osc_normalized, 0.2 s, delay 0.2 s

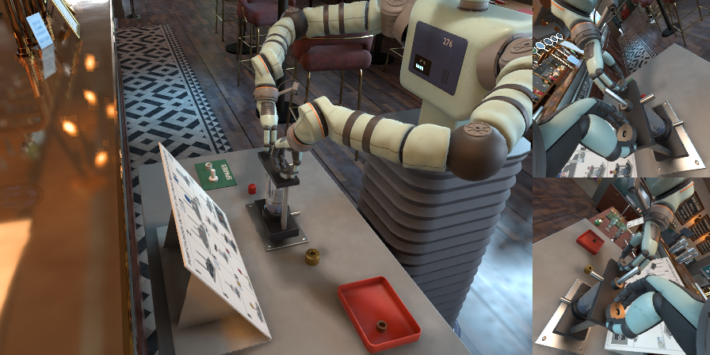R 480 -64 216, 1 0 -100, 33 94 0, 22, tips 13 22 104, 20 56 105, 5 57 105. L 480 61 215, 0 1 -100, -39 92 1, 22, tips 12 -21 104, 20 -56 105, 5 -56 105. Base. Camera 783 818 750, -26 -78 -56, -95 31 1

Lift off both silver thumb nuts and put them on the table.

[0.000, 0.000, 0.000, 0.002, 0.002, 0.415, 0.82, 0.000, 0.000, 0.000, 0.000, 0.000, 0.000, 0.000, 0.000, 0.000, -0.001, 0.000, 0.005, 0.001, 0.004, 0.416, 0.81, 0.000, 0.000, 0.000, 0.000, 0.000, 0.000, 0.000, 0.000, 0.000, 0.000, 0.000, 0.000]
